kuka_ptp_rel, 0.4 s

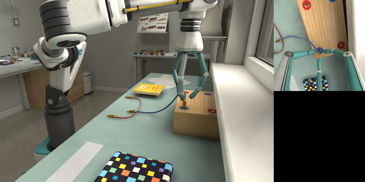R joints -36 126 66 70 -74 100 -111, 681 -383 130, 0 0 -100, 57 -82 0, 28, tips 0 -21 199, 18 10 199, -18 10 199. Torso joints 109. Base. Camera 581 -968 340, -10 94 -32, 99 10 0

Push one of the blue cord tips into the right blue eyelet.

PTP_REL {A1 -1.84, A2 -1.08, A3 1.15, A4 1.58, A5 -1.13, A6 -1.10, A7 0.77}
GRIP(28.8)
